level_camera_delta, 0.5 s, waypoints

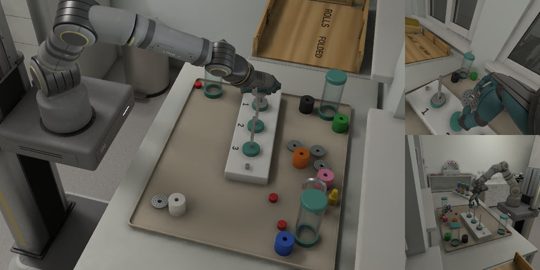R 146 810 980, 1 91 40, 100 0 -2, 22, tips 13 15 91, 13 63 91, 5 37 54. Base. Camera 969, 0 70 71, 100 0 0

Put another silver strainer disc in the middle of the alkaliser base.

R500548500500500500485t500503499i501496499m500500500 B500500500
